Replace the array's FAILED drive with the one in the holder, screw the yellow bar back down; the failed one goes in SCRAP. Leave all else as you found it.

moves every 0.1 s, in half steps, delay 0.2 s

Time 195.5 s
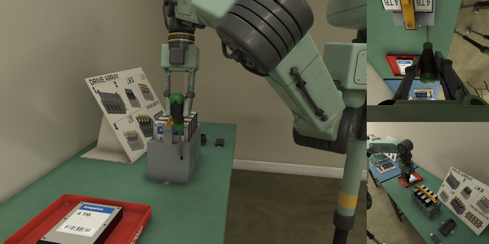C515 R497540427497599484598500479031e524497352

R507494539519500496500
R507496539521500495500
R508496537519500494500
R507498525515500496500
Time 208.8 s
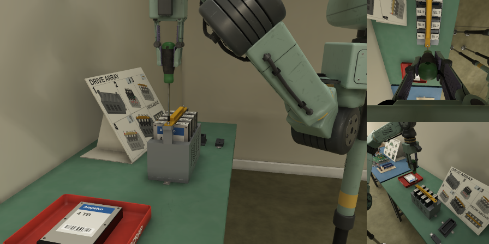C515 R490512440499600502600500504031e519491363

R502500500500374496500e500500500
R502498500500374498500e500502500
R500498502500374498500e500500500
R500500502500374496500e498500500
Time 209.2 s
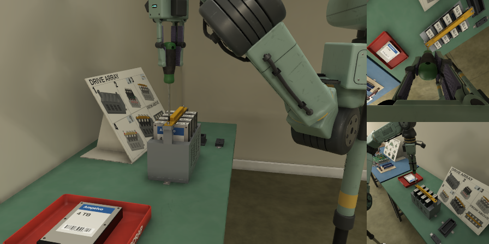C515 R490512440499600502559498580031e519491363

R500500502502374496500e498500500
R500500500502374496500e498502500
R500498500500376496500e500502502
R500498500500374496500e500500502
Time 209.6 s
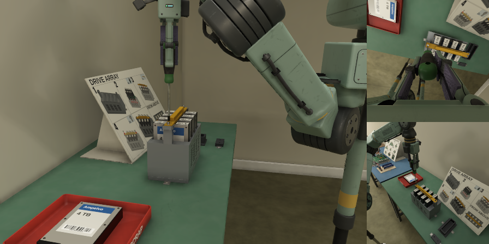C515 R490512440499600503465497593031e519492363

R500500502500372496500e500500502
R500502502500382496500e498500500
R500508500500422498500e498504498
R500512500500476500500
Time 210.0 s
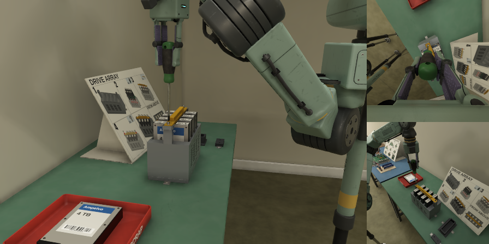C515 R490512441499600503406498535031e519492363

R500510500500544500500
R500506500498596502500
R500504500498622502500e465536508
R500504498500630502500e484518502
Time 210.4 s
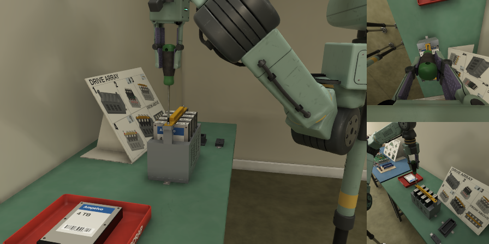C515 R490514441498600502418497558031e514496363

R500504498500628502500e498506498
R500504498500628502500e500502498
R500504500498628502500e500500500
R502504498498628502500e498502498
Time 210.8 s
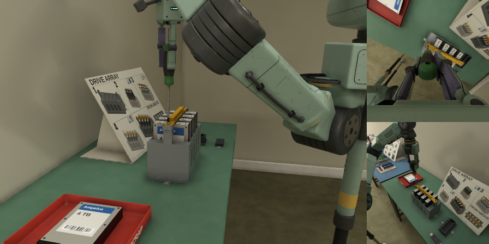C515 R490514440498600503506497600031e513498364

R502504498498628502500e500502500
R500504498498630502500e500502498
R498504498498628502500e500502500
R498504498498628502500e498502500
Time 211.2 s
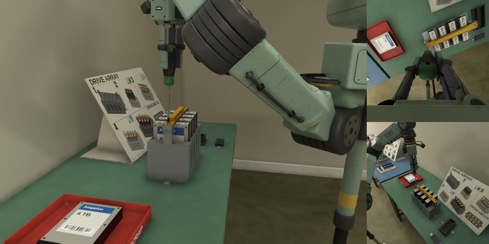C515 R490514440498600503581500558031e513498363

R498504498498630502500e498502500
R498504500498630502500e500500500
R500504500498630502500e500500502
R500504500498628502500e500500502
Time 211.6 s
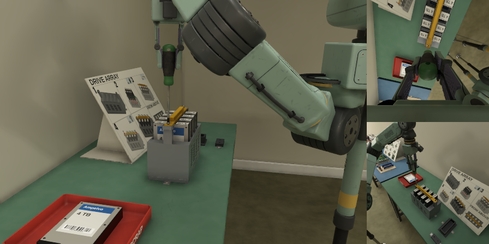C515 R490514440498600503599502483031e513498363

R500504500498628504500e498500502
R498504500498628502500e498500502
R498504502498628502500e498500504
R500504502498630502500e498500504
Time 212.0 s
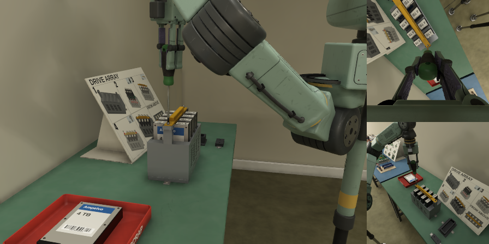C515 R490514440499600503539504408031e513498363

R502504502498628504500e498500502
R500504502498622504500e498500502
R500504500498580502500
hold
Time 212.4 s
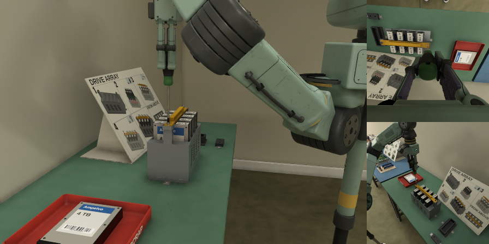C515 R490514441498600503465502406031e512498364

Re502498498
hold
hold
R500496500
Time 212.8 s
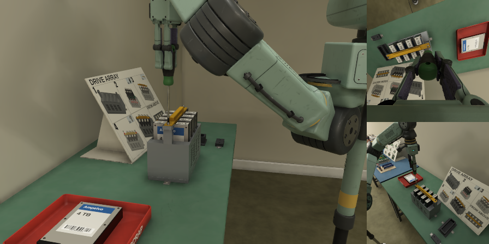C515 R490514441498600503452502412031e512498364

R500490500498492498500e512484503
R500490500500452498500e533464496
R500494498500406498500e541458491
R500498498502380496500e529472492
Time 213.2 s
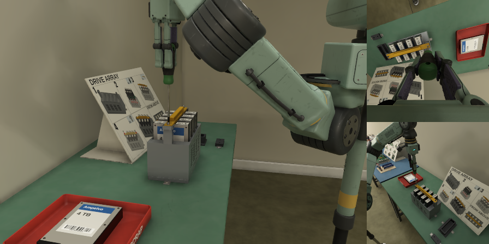C515 R490512441499600503472502404031e515495364

R500500498502374496500e511492495
R498500498500376496500e500500498
R500500498500374496500e500500500
R502500500500374496500e500500498
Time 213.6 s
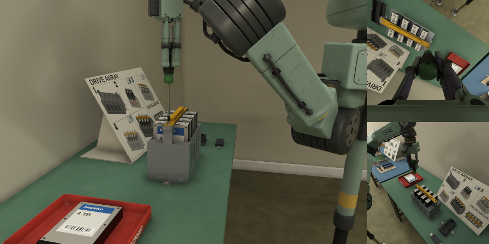C515 R490512440499600502557502418031e519491363

R502500498500374496500e500502498
R502498500500372496500e500502498
R500500500502374496500e500502498
R502500500500372496500e500500498
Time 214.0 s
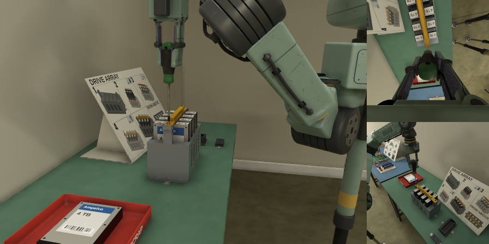C515 R490512440499600502598501481031e519492363

R502500500500374496500e500500500
R502500500500376496500e500500500
R500498500500374496500e500500500
R500498500500374496500e500500500
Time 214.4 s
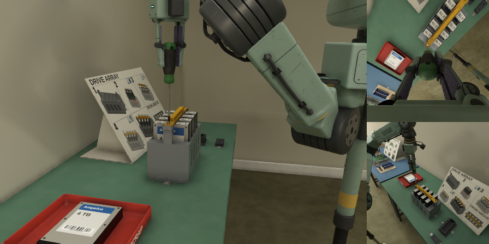C515 R490512440499600503576499565031e519491363

R502500502500372496500e500500502
R502500502500374496500e498502502
R500500502500372496500e498500502
R500500502500372496500e498500502
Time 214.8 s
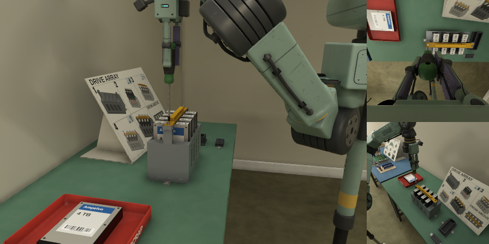C515 R491512440499600503486497599031e519491363

R500500502500374496500e498500502
R500498502500372496500e498500502
R498500500500380496500e498502502
R498506500500424498500
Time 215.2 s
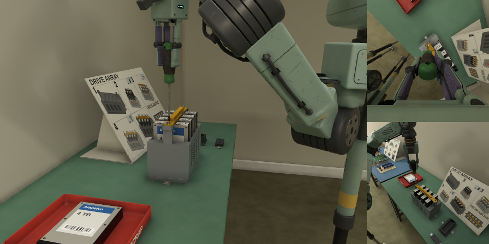C515 R490512441499600503414498551031e518491363

R500512500500476500500e494510497
R502510500500544502500e472530501
R502506500500596502500e455546509
R500504498498622502500e467534510
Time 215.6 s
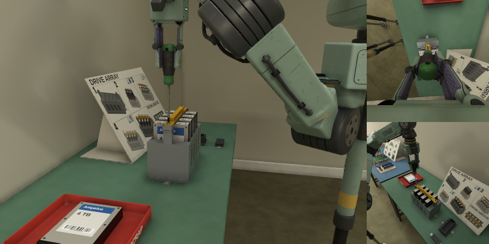C515 R490514441498600503409497541031e517494363

R500504498498626502500e485516504
R502504498498628502500e498506500
R500504498498628502500e500502498
R500504498498626502500e500502498
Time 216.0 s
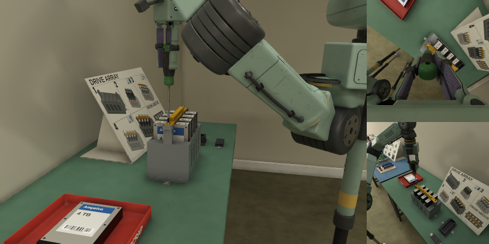C515 R491514441498600503484497599031e512498364

R500504498498626502500e500502498
R500504498498630502500e500502498
R500504498498628502500e500500498
R498504498498628502500e500500498
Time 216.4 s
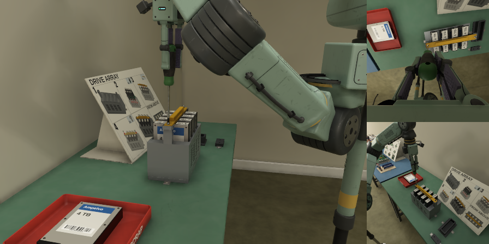C515 R490514440498600503567499574031e513498363

R498504498498626502500e500502500
R498504500498630502500e500502500
R498504500498630502500e500500500
R498504500498630504500e498500502
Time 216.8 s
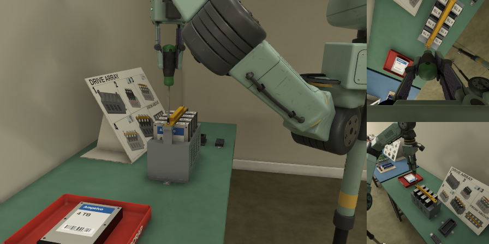C515 R490514440498600503600501506031e513499363

R498504500498630504500e498500502
R500504502498628504500e498500502
R500504502498626502500e500500502
R500504502498628502500e500500502
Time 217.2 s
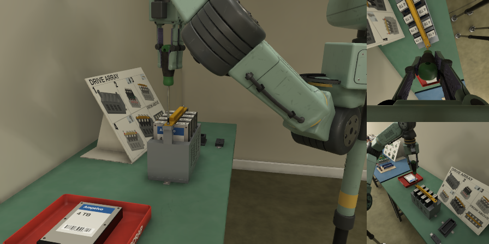C515 R490514440498600503567503426031e512499363

R500504502498628502500e498502502
R500504502498628504500e498500502
R500504502498618502500e498500502
R500504500498578502500
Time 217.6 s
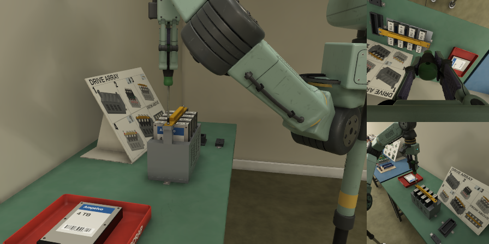C515 R490514441499600503473502404031e512498364

hold
Re502500498
hold
hold
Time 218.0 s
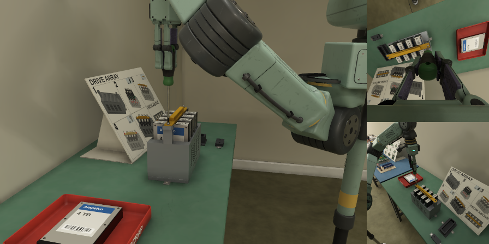C515 R490514441498600503452502413031e512499364

R500496500
R500490500500492498500e512484501
R500490498500452498500e533462494
R500494498500406498500e543456491
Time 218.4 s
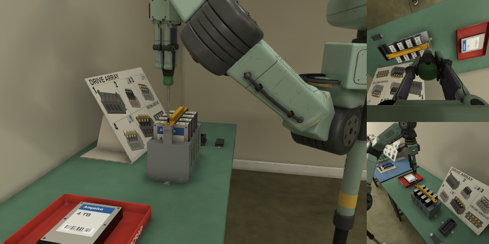C515 R490513441499600503453502412031e513498364

R500498498500380496500e529472493
R500500498502374496500e511492495
R498500498502374496500e502498496
R500500498500372496500e500500498
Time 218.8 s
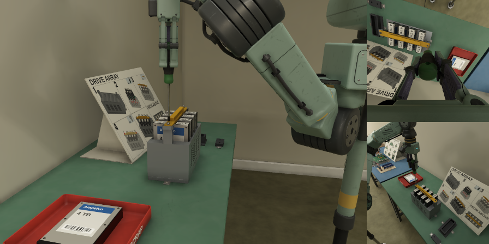C515 R490512440499600503526503403031e519492363

R502500498500372496500e500500500
R502500500500374496500e500500500
R502500498500374496500e500500498
R502498498502374496500e500500498
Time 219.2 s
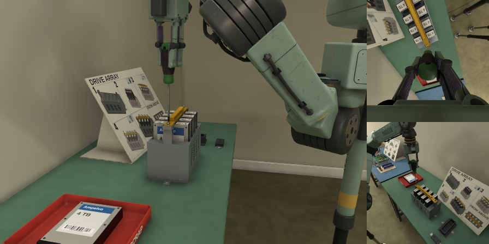C515 R490513440499600502592502460031e519491362

R502500500502374496500e500502498
R502500500500374496500e500502502
R502500502500372496500e500500502
R502498502500372496500e500500502
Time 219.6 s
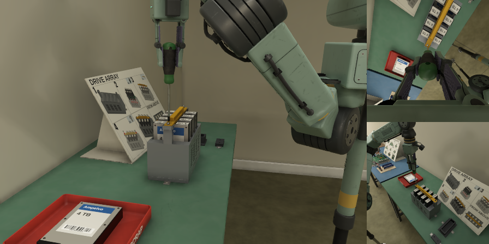C515 R490513440499600503583499556031e519492362

R502498502500374496500e498500502
R500500500500374496500e498500502
R500500502500376496500e498500500
R500500502500372496500e500500500
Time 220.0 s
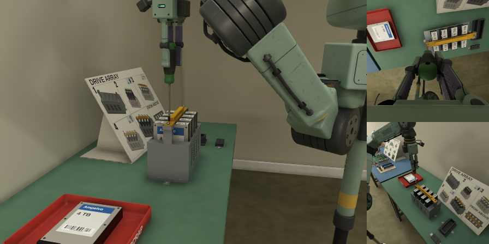C515 R491513440499600502508498600031e519491363

R500500502500374496500e500500502
R500500502500374496500e498502502
R500498502500374496500e498502502
R498500502500384496500e500500500
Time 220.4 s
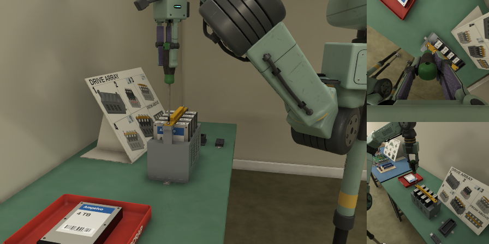C515 R490513441499600503427498569031e519491363

R498506500500422498500e498502498
R500512500500478500500
R502510500500544502500
R502506498500596502500
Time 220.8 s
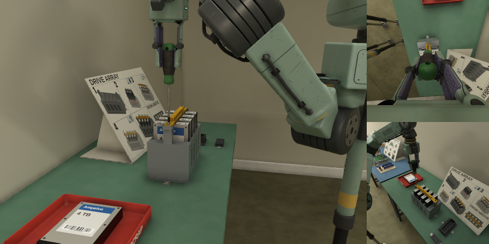C515 R490513441499600503405498531031e518492363

R500504498498624502500e463540510
R500504498498626502500e483520504
R502504498498626502500e498506500
R502504498498630502500e500502498
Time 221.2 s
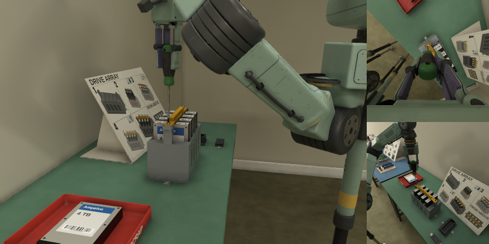C515 R490514441498600503462497592031e512498364

R500504498498628502500e500500498
R500504498498628502500e500500498
R500504498498626502500e500502498
R498504498498626502500e500502498
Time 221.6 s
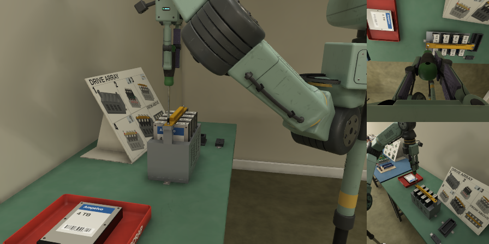C515 R491514440498600503548498588031e512498363

R498504498498630502500e500502498
R498504498498628502500e500500500
R498504500498630502500e500500500
R498504500498628502500e500500502
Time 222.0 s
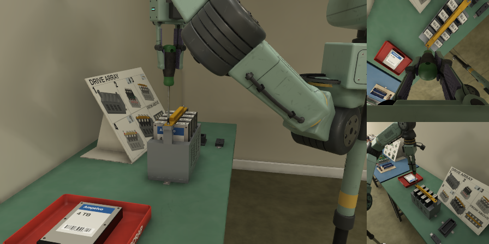C515 R490514440498600503598501517031e513499363

R498504500498628502500e498500502
R498504500498628504500e498500502
R500504500498630504500e498500502
R500504502498630504500e500500504
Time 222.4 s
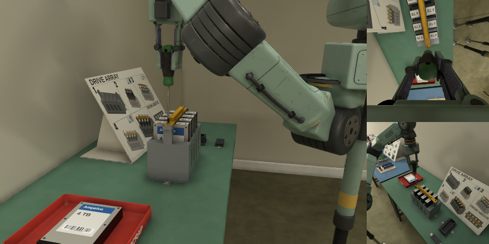C515 R490514440499600503582503443031e512499363

R500504502498630504500e500498504
R500504502498630502500e498500504
R500504502498628504500e498500502
R500504502498620502500e498500502
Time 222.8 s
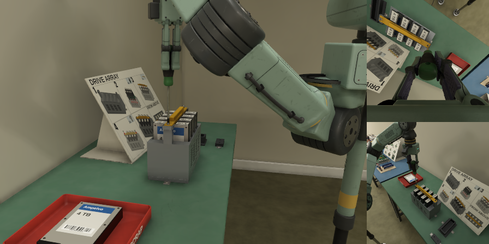C515 R490514440499600503495503400031e512499364

R500504502498578502500
R500504500498532500500
hold
hold
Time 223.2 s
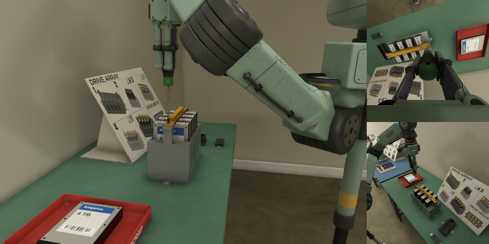C515 R490514441499600503452502412031e511499364

R500496500e508490499
R500490500500492498500e516480498
R500490498500452498500e533464494
R500494498500406498500e541458491
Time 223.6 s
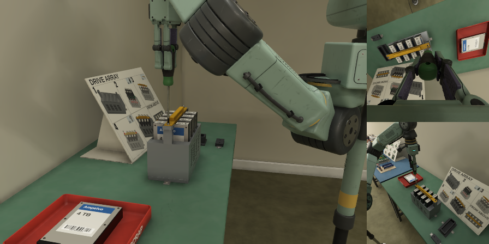C515 R490513441499600503453502412031e513497364

R500498498500378498500e531470492
R500498498502374496500e513490496
R500500498502372496500e502500496
R500500498500376496500e500500498
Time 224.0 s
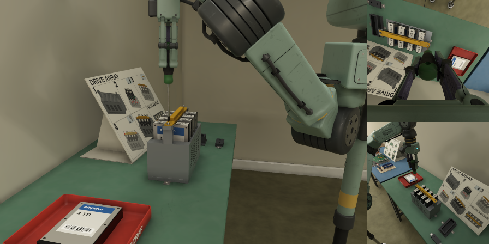C515 R490513440499600503538503407031e519491363

R502500498500376496500e500500498
R502500498500374496500e502502498
R500500498502374496500e502502498
R500498500500374496500e500500500
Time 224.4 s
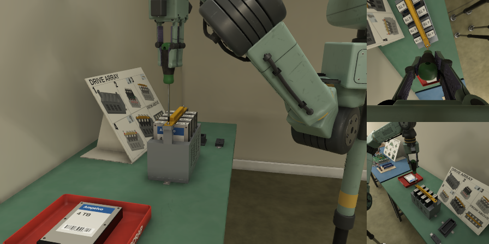C515 R490513440499600503596502471031e519492362

R502498500500376496500e500500500
R504500500500372496500e500500500
R502500500500374496500e500502498
R502500502500374496500e498500500
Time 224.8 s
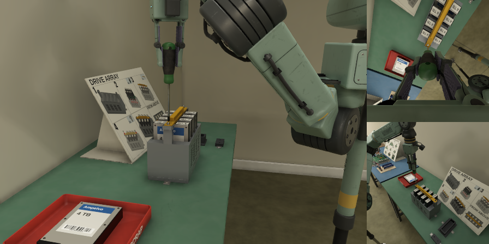C515 R490513440499600503589500546031e519491362

R502500502500374496500e498500500
R502500502500374496500e500500500
R500500502502372496500e500502500
R500500502500374496500e498502502
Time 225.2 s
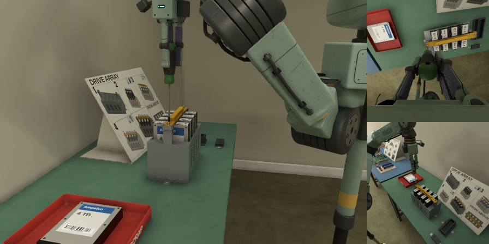C515 R491513440499600503508497600031e519491362

R500498502500374496500e498500502
R500498502500376496500e498500502
R498500502500372496500e500500502
R498502500500380496500e498502502
